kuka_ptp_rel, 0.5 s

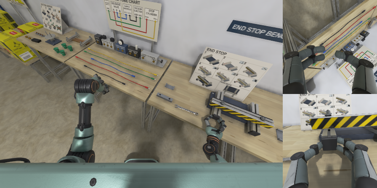R joints -32 24 94 -97 -37 -140, 405 -490 900, 86 -50 -12, -50 -86 -1, 34, tips 0 -27 145, 12 24 146, -12 24 146. L joints 9 2 115 0 -79 -149, 592 250 1037, 70 2 -72, 61 50 61, 23, tips 0 21 130, 12 -19 131, -12 -19 130. Torso joints 820. Base. Head 0 54. Camera 125 -1 1572, 58 0 -81, 0 -100 0

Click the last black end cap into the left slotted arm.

R: PTP_REL {A1 0.28, A2 0.21, A3 -0.10, A4 0.40, A5 0.12, A6 -0.23}
R: GRIP(18.9)
